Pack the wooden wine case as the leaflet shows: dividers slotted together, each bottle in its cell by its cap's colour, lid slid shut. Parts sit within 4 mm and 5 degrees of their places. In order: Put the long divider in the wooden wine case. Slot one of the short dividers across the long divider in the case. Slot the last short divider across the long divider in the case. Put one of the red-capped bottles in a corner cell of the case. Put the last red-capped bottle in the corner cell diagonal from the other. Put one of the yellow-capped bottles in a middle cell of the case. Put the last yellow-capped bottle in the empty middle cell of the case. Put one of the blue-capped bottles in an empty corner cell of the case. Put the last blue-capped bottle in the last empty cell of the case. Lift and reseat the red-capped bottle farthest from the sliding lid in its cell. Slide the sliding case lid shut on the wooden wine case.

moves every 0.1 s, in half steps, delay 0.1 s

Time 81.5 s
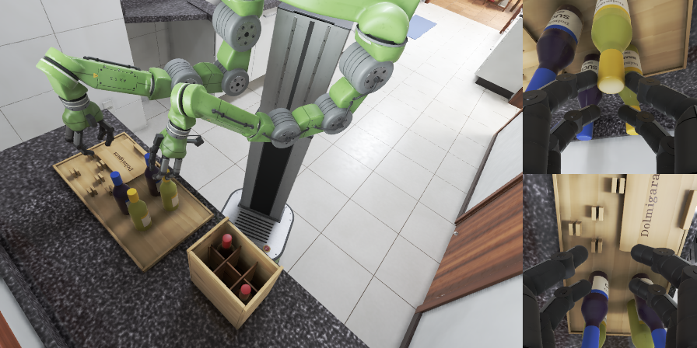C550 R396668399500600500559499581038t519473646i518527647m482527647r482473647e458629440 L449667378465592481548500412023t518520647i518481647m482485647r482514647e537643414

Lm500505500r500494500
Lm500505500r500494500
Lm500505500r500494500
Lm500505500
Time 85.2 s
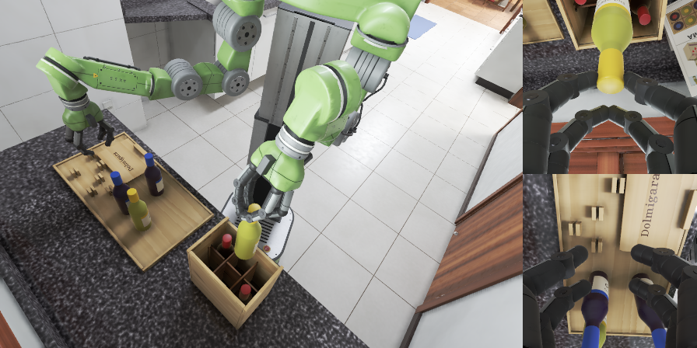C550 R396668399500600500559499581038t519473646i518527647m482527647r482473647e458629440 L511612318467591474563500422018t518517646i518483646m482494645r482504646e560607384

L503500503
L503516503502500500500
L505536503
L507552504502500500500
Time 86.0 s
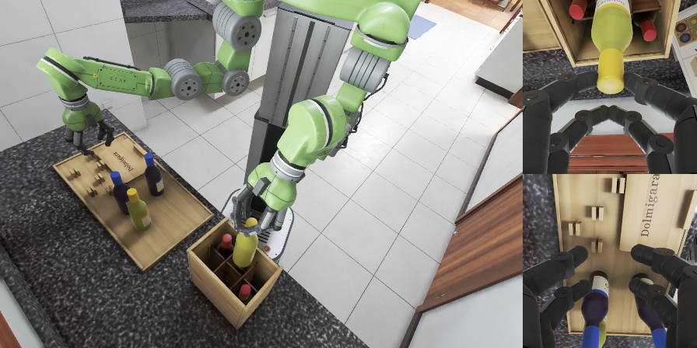C550 R396668399500600500559499581038t519473646i518527647m482527647r482473647e458629440 L511630318467591475563501422018t518517646i518483646m482494645r482504646e562621386

L503560503
L503576503e509550516
L503590503
L503598505
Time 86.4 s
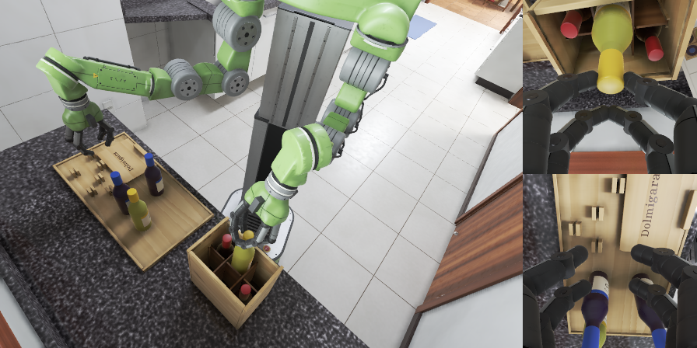C550 R396668399500600500559499581038t519473646i518527647m482527647r482473647e457629440 L511647318467591475563501422018t518517646i518483646m482494645r482504646e564633390

L503594503
L503580503
L503560503
L503538505
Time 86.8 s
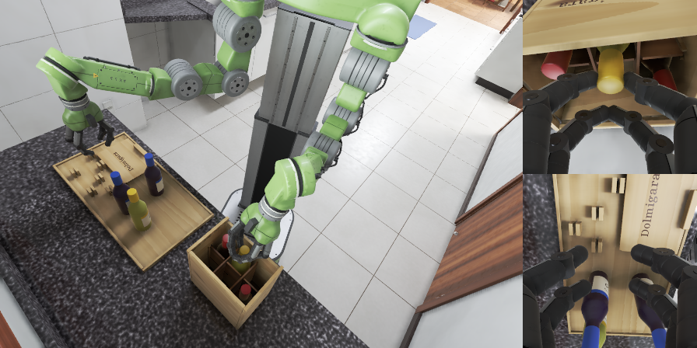C550 R396668399500600500559499581038t519473646i518527647m482527647r482473647e457629440 L511665318467591475563501422018t518517646i518483646m482494645r482504646e566643394

L503520505
L503506503
hold
hold
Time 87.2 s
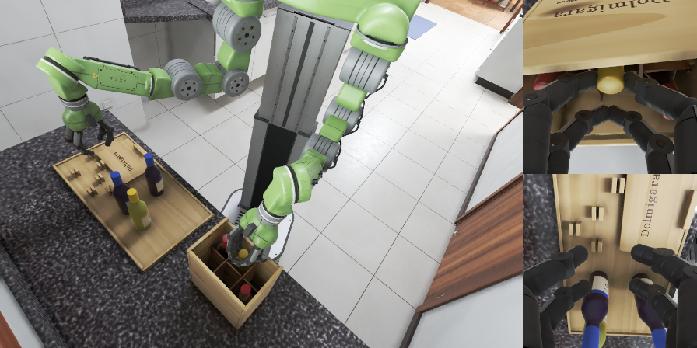C550 R396668399500600500559499581038t519473646i518527647m482527647r482473647e457629440 L511668318467591475563501422018t518517646i518483646m482494645r482504646e566645394

Lt500513499i500493499
Lt500512499i500494498
Lt500512498
L502502500t500506500i500491500
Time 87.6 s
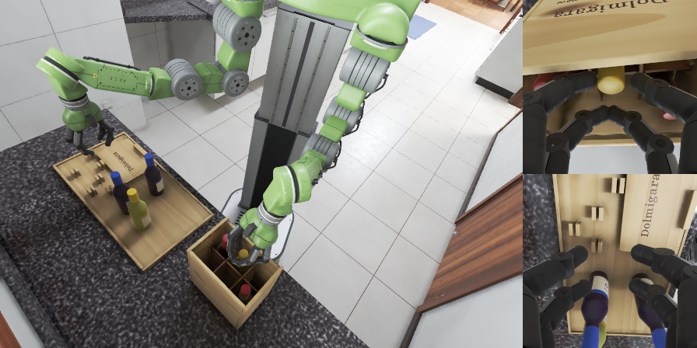C550 R396668399500600500559499581038t519473646i518527647m482527647r482473647e457629440 L511668318467591475563501422032t518527645i518480644m482494645r482504646e566645394

Lt500499502i500493502
L503500503t500496502i500496502
Li500500501
hold
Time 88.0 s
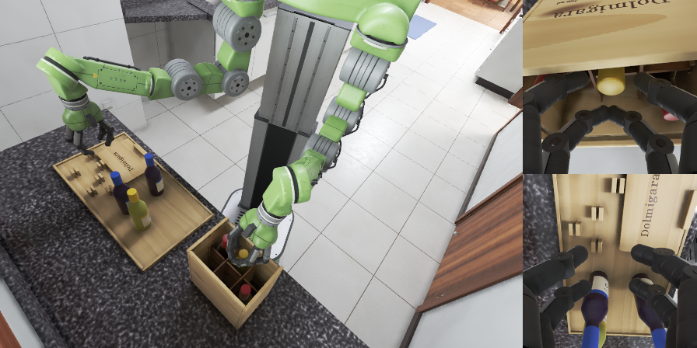C550 R396668399500600500559499581038t519473646i518527647m482527647r482473647e457629440 L511668318467591475563501422038t518527646i518473646m482494645r482504646e566645394

hold
hold
L502476500m500492499r500506498
L500454502500500502500t500505500i500495501m500472501r500529501
L480442508499498506500t500508500i500492500m500471501r500531501
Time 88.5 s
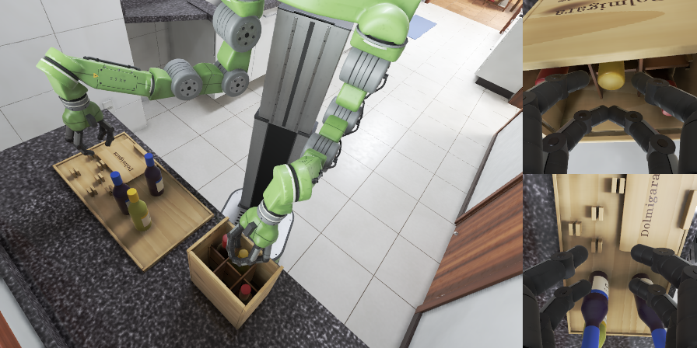C550 R396668399500600500559499581038t519473646i518527647m482527647r482473647e457629440 L511664318467591475563501422039t518528646i518473646m482487645r482511645e566643393

L456442515500496508500
L430456521499492512500t500503500i500496500m500491500
L412474525498490516500
L407486530498490516500r500501500
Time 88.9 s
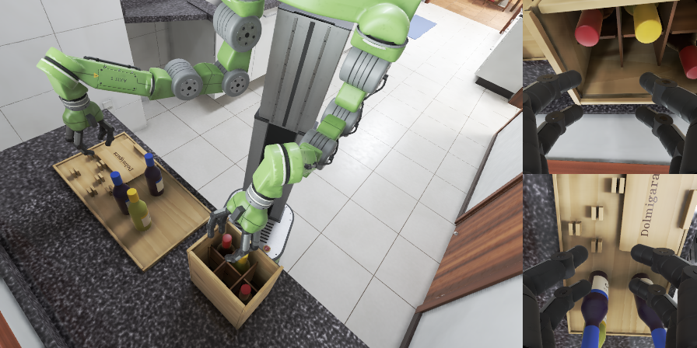C550 R397668399500600500559500581038t519473646i518527647m482527647r482473647e457629440 L499655321462588473566505425052t518534646i518466646m482466646r482535646e561640392

L406488534498490518500
L407492538498490518500m500501500r500499500
L410494543496490518500
L411498548496492518500
